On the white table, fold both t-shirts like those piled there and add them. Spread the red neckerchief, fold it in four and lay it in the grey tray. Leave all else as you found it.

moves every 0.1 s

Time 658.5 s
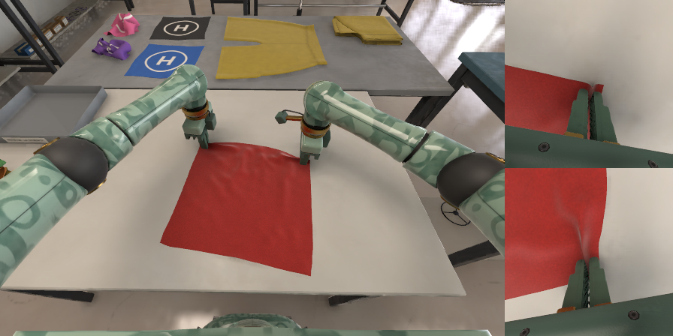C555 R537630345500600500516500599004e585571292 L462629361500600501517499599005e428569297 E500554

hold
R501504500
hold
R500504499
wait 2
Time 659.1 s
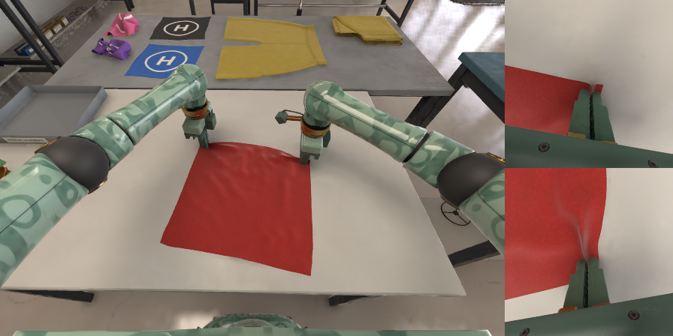C555 R537630345500600500516500599002e585571292 L462629362500600500517500599002e429568298 E500554

hold
R500498498 L500497499501500500500
R500491497501501500500 L499491498
R500485497 L499485497501500499500
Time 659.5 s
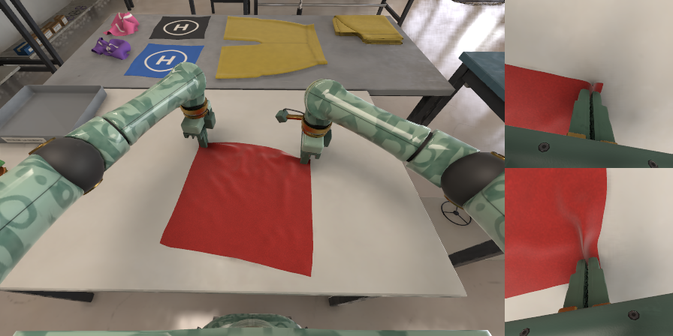C555 R537627344500600501517499599002e586571291 L462626361500600501517499599002e427569297 E500554

R500483496501500499500 L500482495501500499500
R500483495501500499500 L499482494502500499500
R499483494501500500500 L499482495
R499482494502500500500 L499482494501500500500
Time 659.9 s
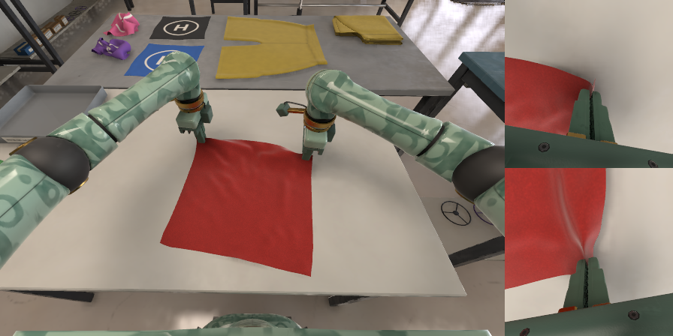C555 R536620343500600503517497599002e589568292 L461619359501600504517496598002e422568296 E500554

R499482493 L499482492502500500500
R499482491502500499500 L498483491502500500500
R498482490503500499500 L498482490502500499500
R499482489503500499500 L499482488503500499500
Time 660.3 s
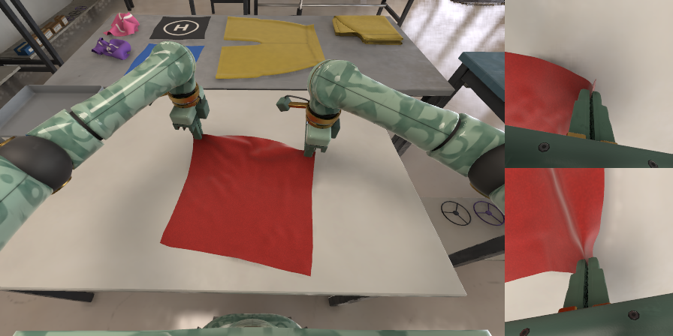C555 R536613340502600507517493598002e592564292 L461612356501600507517493598002e416566295 E500554

R499483487502500500500 L498483487503500499500
R498483485503500500500 L498484486503500500500
R498485484503500499500 L498484485503500500500
R498487485503500499500 L498486484503500499500
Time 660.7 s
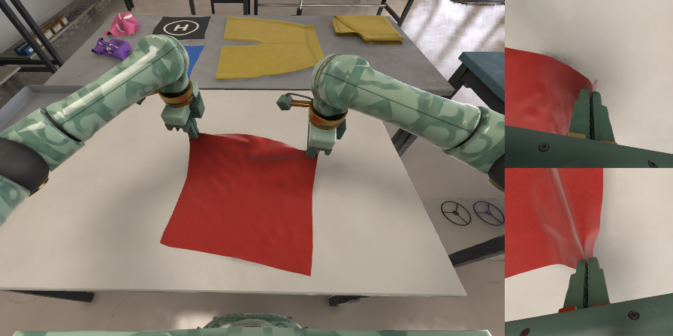C555 R535606333502599512517488598002e596560292 L460605349502599513517487598002e408565293 E500554

R498488485503500499500 L497489484502500499500
R498490484503500499500 L497491484502500500500
R498490485503500500500 L498491485503500500500
R498492485502500500500 L498491485503500499500
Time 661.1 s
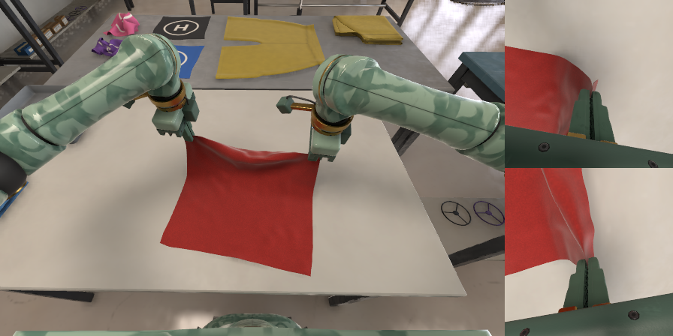C555 R534601327503599517517483597002e599557291 L459601343503598517517482597002e402563290 E500554

R498493485502500499500 L498493485503500499500
R498494485503500499500 L498494485
R498495487 L498496486502500500500
R499498492501500500500 L499497492
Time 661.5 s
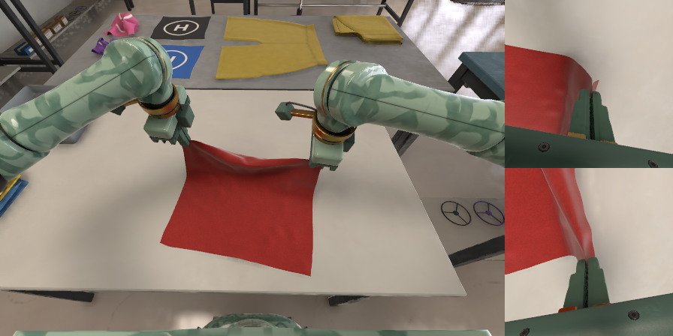C555 R533599322504598520517480596002e600555291 L458599337504598520516479596002e397562288 E500554

R500499497 L500499497
hold
hold
hold
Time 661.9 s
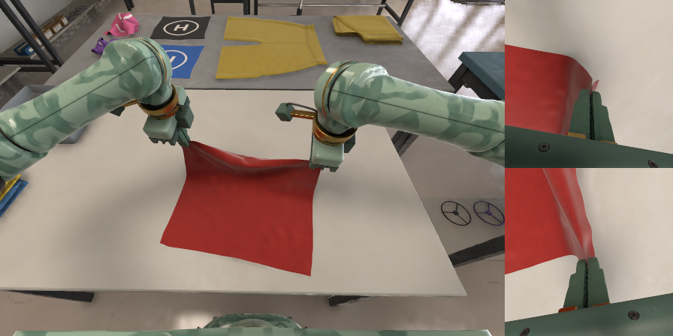C555 R533599321504598520517480596002e600554291 L458599337504598520516479596002e397562288 E500554

B498500500
B489500500
B474500500
B461500500
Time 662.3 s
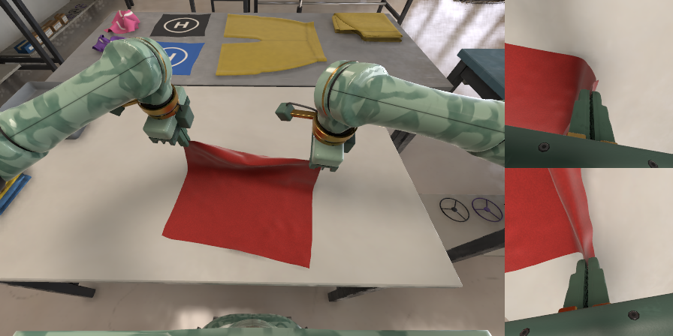C555 R533600321504598519517480597002e600554292 L458599336504598520516480597002e397562289 E500554

B457500500
B463500500
B478500500
hold
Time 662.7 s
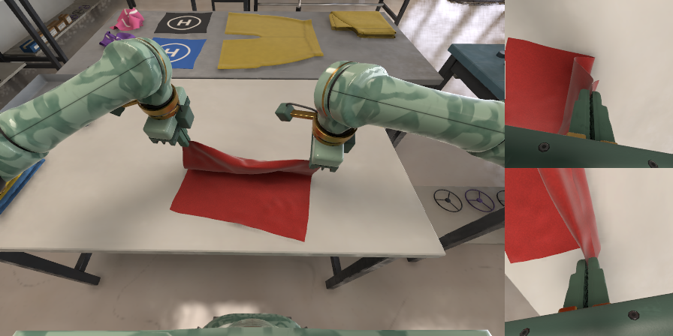C555 R533599322504598520517479596002e600555292 L458598337504598521516479596002e397562289 E500554

hold
hold
hold
hold
